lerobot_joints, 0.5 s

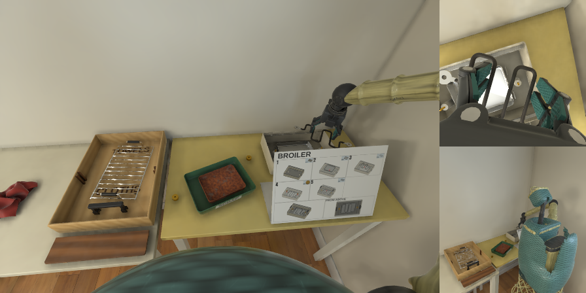R joints 129 54 21 96 98 48 64, 767 -546 150, 19 -12 -97, -55 -84 -1, 87. Torso joints 778. Base. Head -4 47. Camera 130 -7 766, 68 -5 -73, -7 -100 0
{"j1.pos": 129.3, "j2.pos": 53.9, "j3.pos": 21.3, "j4.pos": 96.5, "j5.pos": 97.8, "j6.pos": 48.0, "j7.pos": 64.0, "grip.pos": 78, "t1.pos": 777.7, "forward.pos": 0.0, "left.pos": 0.0, "turn_left.pos": 0.0, "pan.pos": -3.9, "tilt.pos": 47.0}

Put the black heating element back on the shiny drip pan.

{"j1.pos": 130.1, "j2.pos": 54.4, "j3.pos": 23.5, "j4.pos": 102.4, "j5.pos": 94.7, "j6.pos": 44.5, "j7.pos": 50.0, "grip.pos": 69, "t1.pos": 777.7, "forward.pos": 0.0, "left.pos": 0.0, "turn_left.pos": 0.0, "pan.pos": -3.9, "tilt.pos": 47.1}
